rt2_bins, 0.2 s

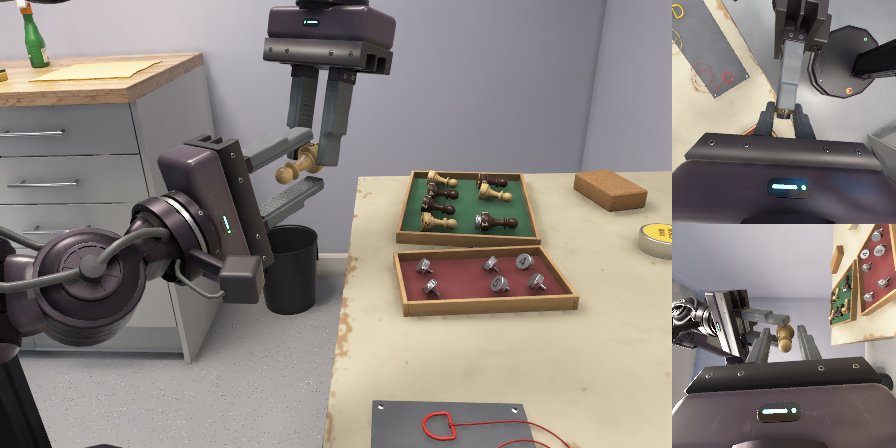R 444 283 194, -7 99 14, 5 15 -99, 38. L 442 299 202, 4 -30 -95, -99 -11 -1, 26. Camera 803 -10 350, -67 61 -43, 69 72 -5

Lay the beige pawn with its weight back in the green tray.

0 131 104 124 128 131 132 168 126 143 130 128 128 129 255
